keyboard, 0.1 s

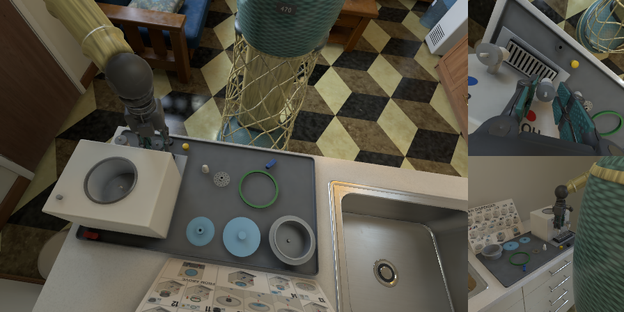R -188 561 330, 0 100 -7, 98 2 18, 37. Base. Camera 708, 5 88 46, 100 -6 0

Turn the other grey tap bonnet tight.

> q4
